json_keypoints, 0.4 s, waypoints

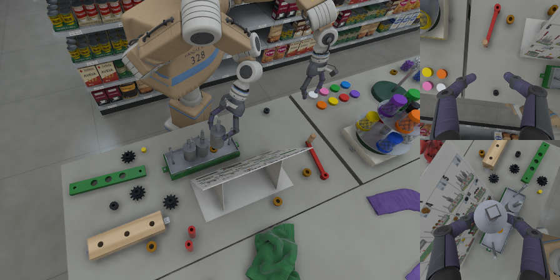R 330 -265 285, -9 -51 -85, -98 19 -1, 48, tips 0 -32 146, 0 33 146. L 545 131 276, 24 -11 -97, -43 -90 0, 51, tips 0 34 146, 0 -34 147. Base. Camera 533 -680 944, -27 47 -84, 84 54 3
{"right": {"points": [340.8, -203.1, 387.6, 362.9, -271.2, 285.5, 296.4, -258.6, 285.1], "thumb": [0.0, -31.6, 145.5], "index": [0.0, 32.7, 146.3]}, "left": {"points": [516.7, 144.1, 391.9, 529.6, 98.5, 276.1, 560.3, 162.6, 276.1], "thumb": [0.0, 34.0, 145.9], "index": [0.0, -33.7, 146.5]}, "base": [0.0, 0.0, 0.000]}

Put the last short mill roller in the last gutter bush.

{"right": {"points": [337.2, -167.0, 330.7, 319.3, -233.2, 228.8, 277.7, -200.8, 228.7], "thumb": [0.0, 3.0, 131.5], "index": [0.0, -16.4, 122.3]}, "left": {"points": [516.6, 144.4, 392.0, 529.5, 98.7, 276.2, 560.2, 162.9, 276.2], "index": [0.0, -34.2, 146.5]}, "base": [0.1, 0.1, 0.000]}
